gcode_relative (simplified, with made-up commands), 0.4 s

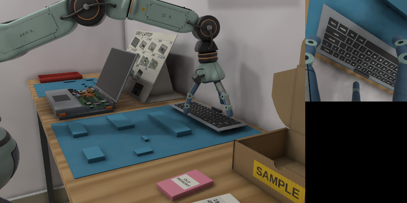R 632 -253 50, 8 -9 -99, 0 100 -9, 142, tips 0 -84 145, 73 42 145, -73 42 145. Base. Camera 70 -1006 345, 41 87 -28, 90 -43 -2

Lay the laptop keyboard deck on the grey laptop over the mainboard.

G91 G1 X-0.1 Y1.1 Z-18.8
